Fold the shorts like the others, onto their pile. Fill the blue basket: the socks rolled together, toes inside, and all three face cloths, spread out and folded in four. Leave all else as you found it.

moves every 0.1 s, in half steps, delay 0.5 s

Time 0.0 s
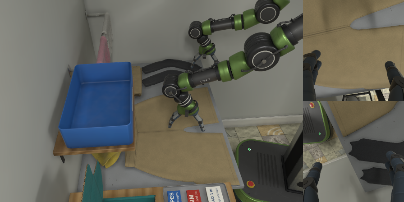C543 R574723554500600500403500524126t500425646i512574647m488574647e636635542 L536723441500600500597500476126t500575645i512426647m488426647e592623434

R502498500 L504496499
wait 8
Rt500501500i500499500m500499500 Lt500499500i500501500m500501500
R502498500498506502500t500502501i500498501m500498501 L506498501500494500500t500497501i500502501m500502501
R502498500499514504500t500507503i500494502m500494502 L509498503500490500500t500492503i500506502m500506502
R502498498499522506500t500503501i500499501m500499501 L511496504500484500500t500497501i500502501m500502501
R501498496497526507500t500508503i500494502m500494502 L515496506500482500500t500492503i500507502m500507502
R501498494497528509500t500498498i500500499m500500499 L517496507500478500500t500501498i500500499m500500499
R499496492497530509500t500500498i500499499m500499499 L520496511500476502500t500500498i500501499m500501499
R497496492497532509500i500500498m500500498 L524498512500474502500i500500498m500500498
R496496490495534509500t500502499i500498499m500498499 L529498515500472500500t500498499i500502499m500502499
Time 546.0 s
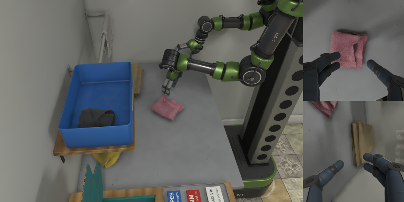C543 R534710558419557487442418503040t500471646i512528647m488528647e655656571 L520719503487599506556502583055t500537645i512465647m488465647e601664463

L495506490502502496500t500499500m500501500
L489514479505504490500i500501500
L476528461507506486500t500496499i500504499m500503499
L467538446509506481500t500497500i500502500m500502500
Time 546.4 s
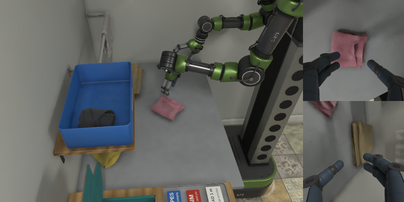C543 R534710558419557487442418503040t500471646i512528647m488528647e656656571 L520719502488599508556500583055t500537645i512465647m488465647e600664462

L460550436509508479500t500496499i500503499m500503499
L458558434509508479500t500499500i500501500m500501500
L465560444509508481500t500497500i500503500m500502500
L475560457507506486500t500500501i500500501m500500501
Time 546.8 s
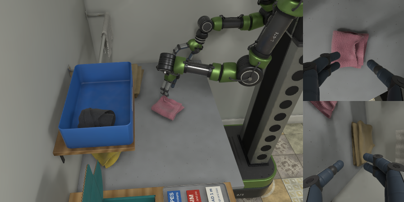C543 R534710558419557487442418503040t500471646i512528647m488528647e655656571 L518721500493599510557496582053t500536645i512466647m488466647e597663462

L486558475505504492500
L495558486502502496500i500499500
L502554496
L502544500
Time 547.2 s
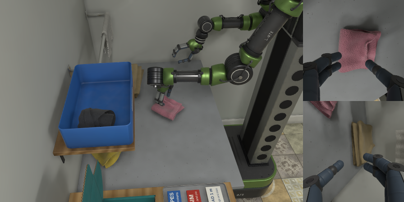C543 R534710558419557488442418503040t500471646i512528647m488528647e655656571 L512730490505599515559485579048t500533645i512468646m488468646e583659461

L502530502
hold
L502504500
hold
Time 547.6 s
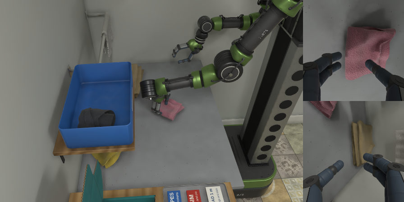C543 R534710558419557488442418503040t500471646i512528647m488528647e656656571 L510739487509598518560480577048t500533646i512468647m488468647e574655460

hold
hold
L504510500502500506500
L504518502503498512500
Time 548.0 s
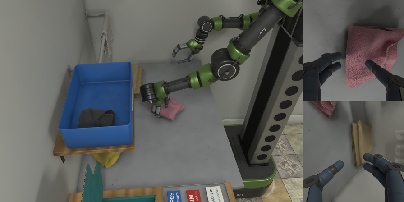C543 R534710558419557487442418503040t500471646i512528647m488528647e656656571 L510743487509598517560481577048t500533646i512468647m488468647e572653460

L506524502
L506520502
L504514502
Lt500499500i500501500m500501500
L504504504502500500500t500496499i500503499m500504499
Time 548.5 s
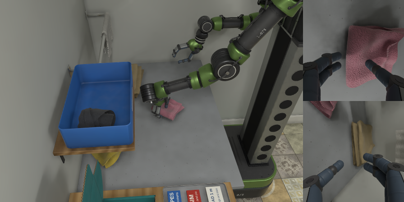C543 R534710558419557487442418503040t500471646i512528647m488528647e656656571 L510744487508598518560481577048t500533646i512468647m488468647e573654460

L506504506t500492498i500506499m500507499
L506504506504500498500t500485496i500511498m500512498
L506502506504500498500t500484496i500512498m500512498
L504500506506500498500t500479493i500516496m500516496
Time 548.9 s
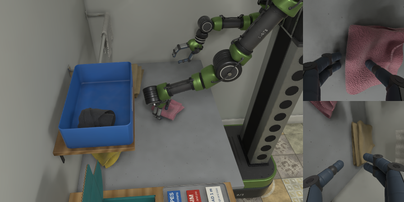C543 R534710558419557488442418503040t500471646i512528647m488528647e656656571 L511747487504598518560483578048t500533646i512468647m488468647e574655460

L504500504506500498500t500483494i500514496m500514496
L504500504504500496500t500490498i500509498m500509498
L506500504504500496500t500496500i500506499m500506499
L506500506t500498501i500504500m500504500
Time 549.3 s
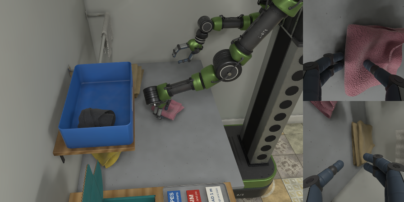C543 R534710558419557487442418503040t500471646i512528647m488528647e656656571 L511747488505598520560482578031t500524643i512475645m488476645e574654460

L508500505t500497500i500505499m500505499
L508498505i500506499
L508498505t500494499i500507498m500507498
L508500505t500490497i500511497m500511497
